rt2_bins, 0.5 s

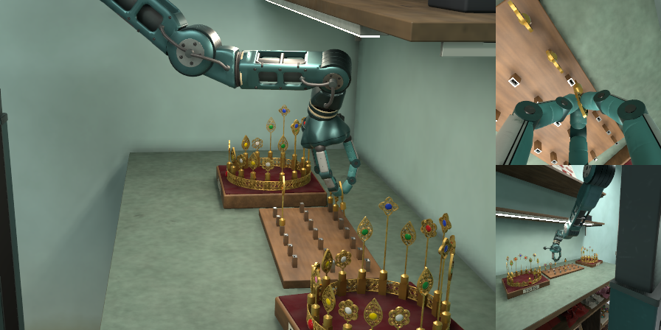R 616 -96 102, 25 -14 -96, 45 -86 25, 1, tips 0 -7 152, 10 6 152, -6 4 152. Base. Camera 305 -1393 534, 10 95 -28, 100 -9 1

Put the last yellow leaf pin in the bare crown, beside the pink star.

0 84 173 165 131 100 98 255 128 128 128 127 128 127 129 127 127 128 128 128
